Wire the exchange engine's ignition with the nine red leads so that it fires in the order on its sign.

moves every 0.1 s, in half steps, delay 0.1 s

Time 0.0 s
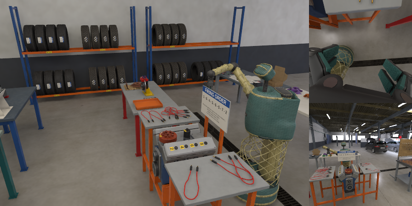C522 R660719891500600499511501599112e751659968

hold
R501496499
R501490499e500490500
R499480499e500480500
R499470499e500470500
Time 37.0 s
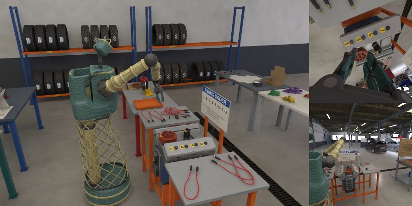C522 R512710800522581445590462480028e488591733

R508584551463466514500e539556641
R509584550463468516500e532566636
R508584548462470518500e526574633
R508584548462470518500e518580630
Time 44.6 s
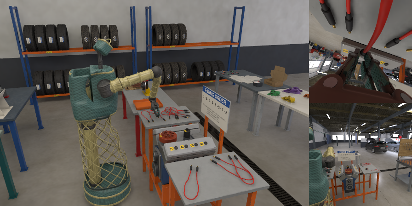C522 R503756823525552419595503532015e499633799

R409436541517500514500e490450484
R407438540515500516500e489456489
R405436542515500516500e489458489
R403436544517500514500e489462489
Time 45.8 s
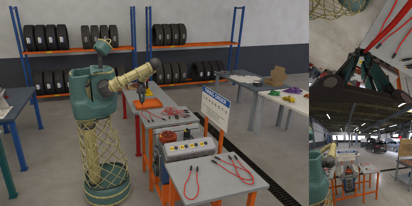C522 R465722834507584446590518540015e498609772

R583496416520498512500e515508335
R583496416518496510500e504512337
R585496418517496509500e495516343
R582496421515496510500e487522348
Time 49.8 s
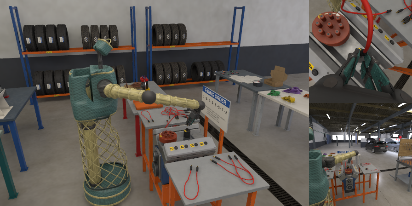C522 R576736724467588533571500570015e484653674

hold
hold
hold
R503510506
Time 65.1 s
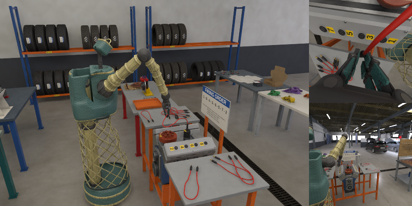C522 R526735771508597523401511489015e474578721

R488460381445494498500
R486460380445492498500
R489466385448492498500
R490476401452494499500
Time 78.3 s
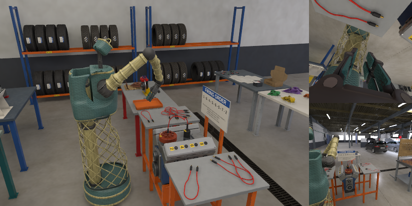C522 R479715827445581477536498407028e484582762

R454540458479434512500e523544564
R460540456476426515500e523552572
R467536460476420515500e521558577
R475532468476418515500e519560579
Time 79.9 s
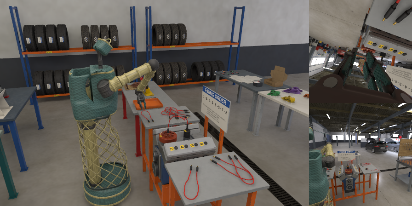C522 R465732817526544414596500529028e492615802

R507516502e488490520
R513528504e484492529
R518538507e491510528
R528552509e504534521
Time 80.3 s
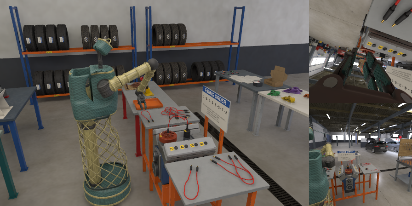C522 R467737818526544414596500529028e490616808

R534564509e512550516
R537570509e514556514
R535568510e513554513
R528558509e508546511
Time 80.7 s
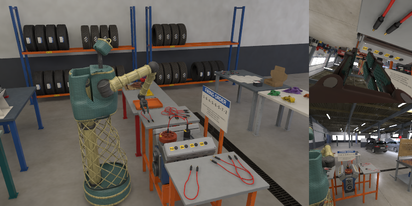C522 R474749819526544414596500528028e492624811

R521546507e506536509
R514530506
R510516502
R504508501
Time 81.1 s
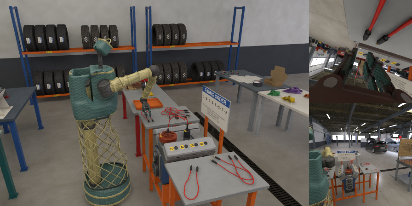C522 R479759821526544414596500529028e493633813

hold
hold
R500500500
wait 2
R499508499501500501500
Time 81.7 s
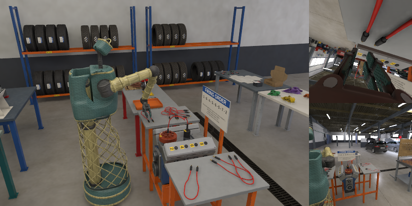C522 R480760821526544414596500529028e493634813

R497518497
R497532497e506528503
R496542499503498500500e504536507
R494540497e501534510
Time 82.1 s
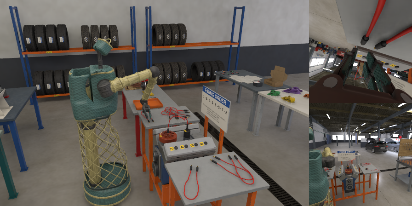C522 R479764820526545414596500529028e494637814

R497532497e501526507
R499520499e500518506
R499510501e500510503
R499504501
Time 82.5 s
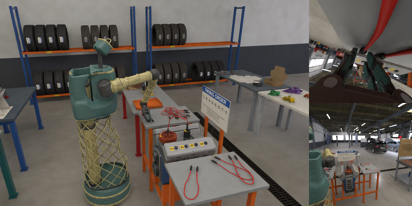C522 R479771820526546415596500530028e494643815

R500502500
hold
hold
hold
R500500500500500500472
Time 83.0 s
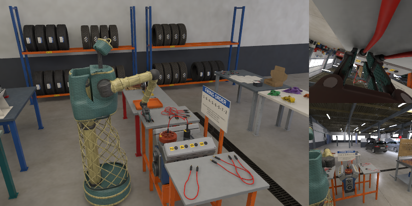C522 R479772820526546415596500530028e494643815

hold
hold
hold
hold
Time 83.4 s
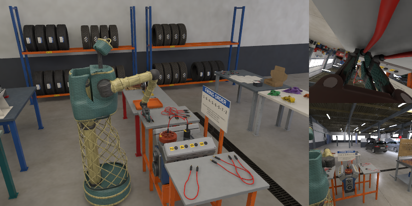C522 R479772820526546415596500530015e494643815

hold
R500490500
R500480500
R508464506504500501500
R518450513508500503500e506452469
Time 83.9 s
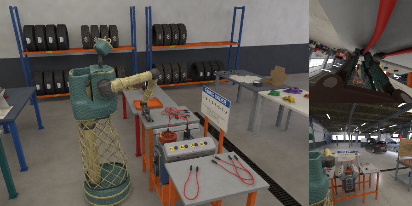C522 R479770820526546415595500530015e494641815

R536436523515502504500e511436448
R553432535521502507500e511430437
R570432546527502507500e511432428
R578436549531500509500e513440421
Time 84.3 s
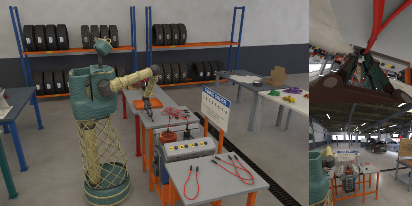C522 R486757825524556421596500529015e496628805

R580442534534500509500e516448407
R576452510534500509500e519460393
R570464471534500509500e520466369
R563472439534502509500e512462355
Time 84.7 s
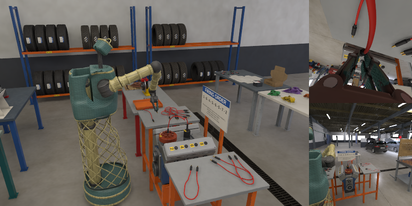C522 R505744832519577439596500529015e500615778

R557482412534502509500e491434364
R551486395534502509500e465406389
R550486390532502510500e451398406
R550484390532502510500e446410410
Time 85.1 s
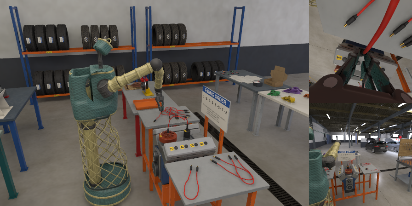C522 R517740812512591460596499527015e495598753

R550486390532502510500e449424413
R547490393532500510500e456444417
R544498405530500508500e469476410
R537510423523502506500e489514397
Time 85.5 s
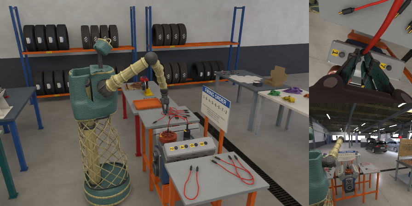C522 R527738789505598483596500527015e486587734

R526530441515502504500e504536410
R519544456511500503500e512542438
R509546472507500502500e515538469
R504540485506500500500
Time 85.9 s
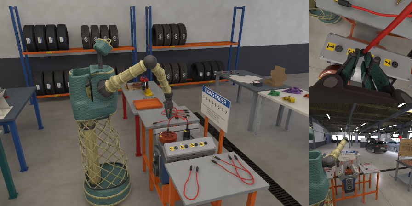C522 R532745777501600495597500526015e488595719

R502528493503500500500
R499516496
R500506497
R499502499
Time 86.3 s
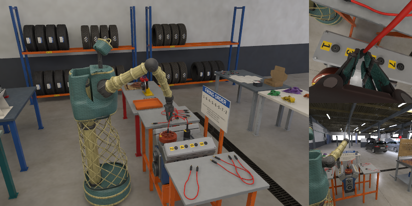C522 R533751775501600496597500526015e489598718

R499500501
R499500501
hold
hold
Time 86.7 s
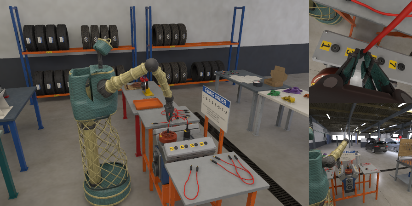C522 R533751775501600496597500526015e489598719

R500508494503500500500
R502518487
R503524486
R503522486
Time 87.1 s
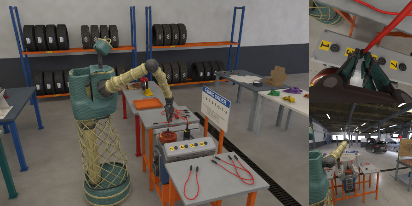C522 R533753773501600497597500526015e490600717

R502514493
R500508500
R497506503
R499506501
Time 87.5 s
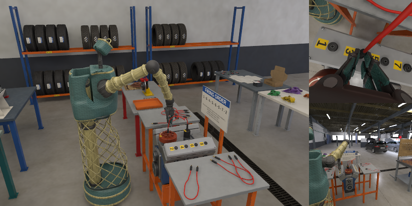C522 R533757771501600497597500526015e491602717

R500504500
R501506499
R501508496
R503510494
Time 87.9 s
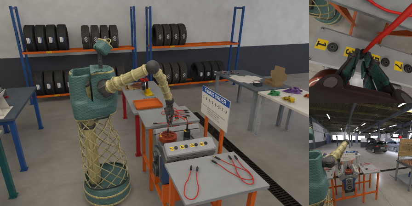C522 R533757771501600498597500526015e491602717

R502512493
hold
hold
R501500499
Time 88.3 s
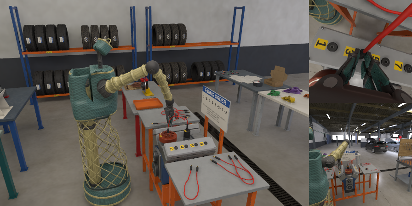C522 R533758771501600498597500526015e491603717

R500490503
R500490503
R500494500
R500502500
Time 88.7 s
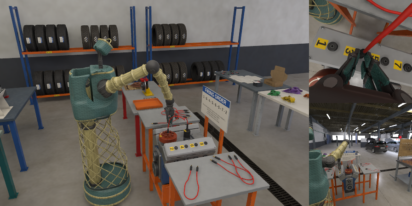C522 R533757771501600497597500526015e491601717

R499506501
R499508504
R499508504
R497506503e503508494
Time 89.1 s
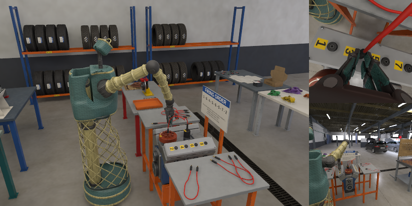C522 R533758771501600497597500526015e491602719

R499508501
R500510497
R500510494
R500510494
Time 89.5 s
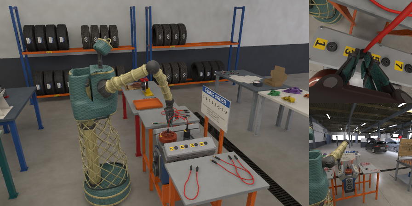C522 R533758771501600497597500526015e492603717

hold
hold
hold
hold
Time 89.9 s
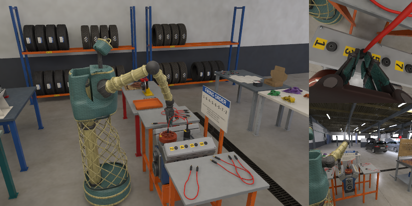C522 R533759771501600498597500526015e492603717

hold
R502516493
R504526487
R504530485
R504530485
R503534483499498496500
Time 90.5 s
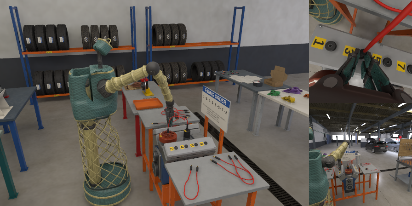C522 R534760770500600499597500526015e492605716

R502532484499496493500
R503532486494500497500
R504532487489502503500
R507532487490504507500
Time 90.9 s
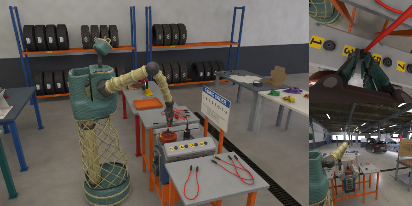C522 R534761769502600500596498527015e492606716

R507532487496506507500
R506530483499504501500
R503530483500500494500
R502530484497498491500
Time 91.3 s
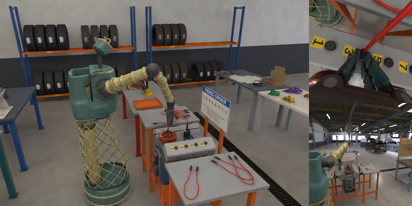C522 R534761769499600501597501525015e492607712

R500530486493496490500
R502530487487498496500
R504530490486502503500
R506530489489504505500
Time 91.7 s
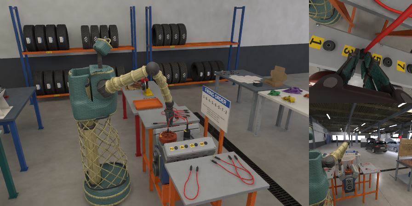C522 R534761769502600500596498526015e492606716

R507530485494504506500
R506530483499502501500
R503528483500500497500
R502518490496500496500
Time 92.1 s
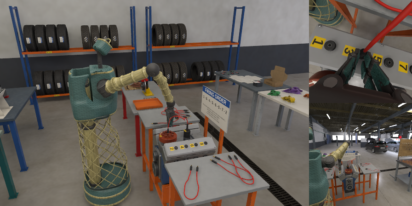C522 R534761769498600500597502526015e492608713

R499506499492500497500
R499500504492500497500e504484535
R497494506
R499492504
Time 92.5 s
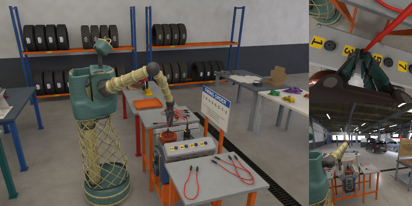C522 R534761769500600499597500526015e492605716

hold
hold
R499494504500500500513
hold
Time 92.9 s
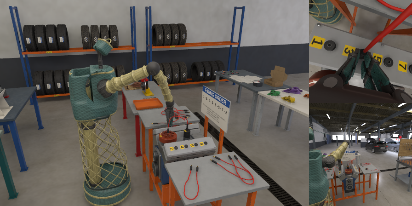C522 R534761769501600498597500526015e492605717

hold
hold
hold
hold
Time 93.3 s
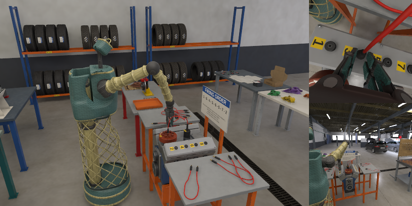C522 R534760770501600498597500526028e492604717

hold
R499490501
R499480501
R499464501
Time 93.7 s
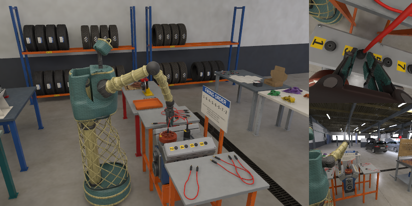C522 R534759770501600498597500526028e491603717

R499448501499502501500
R497426503497510503500e471462478
R494408506496518507500
R491400508496528513500
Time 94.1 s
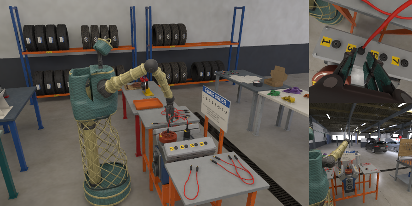C522 R534749770500600497597501523028e487597714

R490398510493536515500
R489398511491542517500e467458498
R487400513491546520500
R480410517490548521500
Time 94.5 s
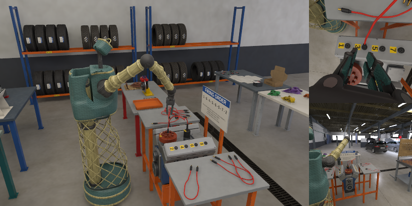C522 R531727772489599494599511498028e479587712

R473424524488548520500
R460448536486546520500
R447474549486544520500
R434500561483546520500e510488565
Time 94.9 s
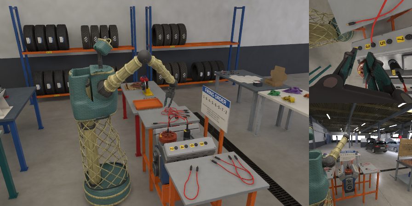C522 R524710778471595493588524459028e475578720

R424518568480548519500e519494577
R427534565478546521500
R435544560479542518500
R447560549477540517500
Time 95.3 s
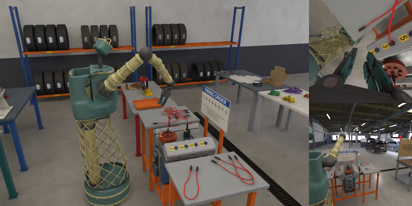C522 R511713790457590492568527432028e478577733

R458574538476540518500
R468588528474540519500
R474596522473540518500
R479596518473536515500
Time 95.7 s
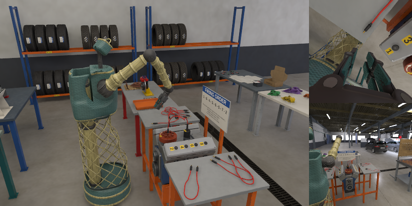C522 R501728799443582491542519411028e486585751

R481590515476530512500e546578550
R484584512481524510500e539576537
R489580508486518508500
R496562504491512506500
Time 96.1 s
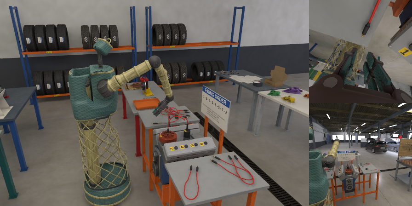C522 R497750803432572491517504402028e498606765

R497546503496508501500
R499528501497504500500
R499516499
R500508500
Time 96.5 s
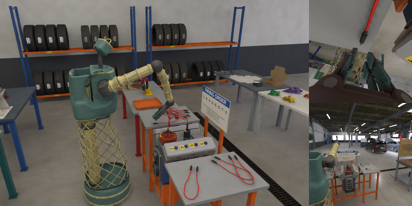C522 R497759803430571492512501401028e500612767

hold
hold
hold
R499508501
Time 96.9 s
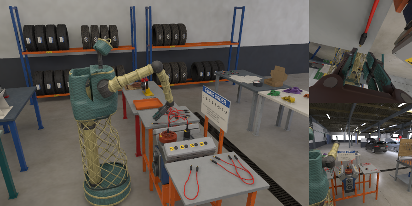C522 R497760803430571492512500401028e501613767

R497520503
R496534507
R493544510
R494544508500502500500
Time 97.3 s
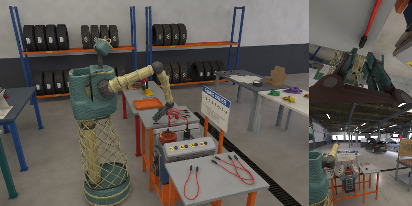C522 R497764804430571492512500401028e502616769

R497536506
R499524501
R499512499
hold
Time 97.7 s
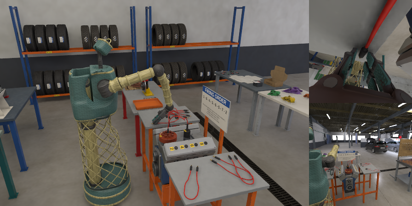C522 R496772805429570492511500401028e504623771

R500504500
hold
hold
R500504500500500500490
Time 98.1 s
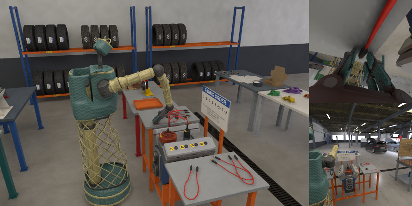C522 R496772805430571492511500401028e504623771

R500504500500500500490
R497504500500500500475
R497504500
hold
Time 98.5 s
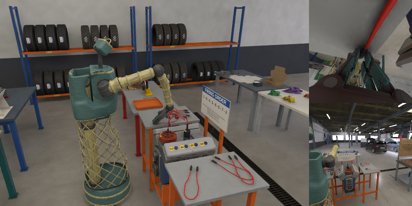C522 R496772805430570492511500401016e504623771

hold
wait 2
R497496500499500499500
R499486499
R501468496493504498500
